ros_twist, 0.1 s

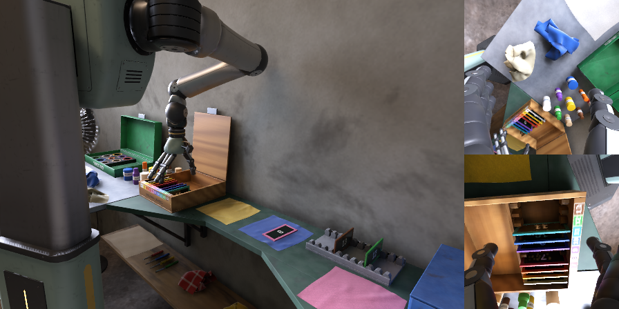R 383 -53 113, 1 1 -100, -90 43 -1, 123, tips 0 -71 145, 23 102 129, 0 70 147, -23 101 130. L 368 373 302, -1 0 -100, 97 25 -1, 126, tips 0 76 145, 23 -74 147, 0 -74 147, -23 -74 147. Base. Camera -543 -585 454, 92 32 -24, 33 -94 2

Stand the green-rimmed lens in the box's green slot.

right_twist: {linear: {x: -0.030, y: -0.195, z: 0.046}, angular: {x: 0.00, y: 0.00, z: 0.00}}
right_gripper: {position: 0.123}
right_thumb: {thumb_x: 0.000, thumb_y: 0.000, thumb_z: 0.000}
right_index: {index_x: 0.000, index_y: 0.000, index_z: 0.000}
right_middle: {middle_x: 0.000, middle_y: 0.000, middle_z: 0.000}
right_ring: {ring_x: 0.000, ring_y: 0.000, ring_z: 0.000}
left_twist: {linear: {x: 0.000, y: 0.000, z: 0.000}, angular: {x: 0.00, y: 0.00, z: 0.00}}
left_gripper: {position: 0.126}
left_thumb: {thumb_x: 0.000, thumb_y: 0.000, thumb_z: 0.000}
left_index: {index_x: 0.000, index_y: 0.000, index_z: 0.000}
left_middle: {middle_x: 0.000, middle_y: 0.000, middle_z: 0.000}
left_ring: {ring_x: 0.000, ring_y: 0.000, ring_z: 0.000}
cmd_vel: {linear: {x: 0.000, y: 0.000}, angular: {z: 0.00}}
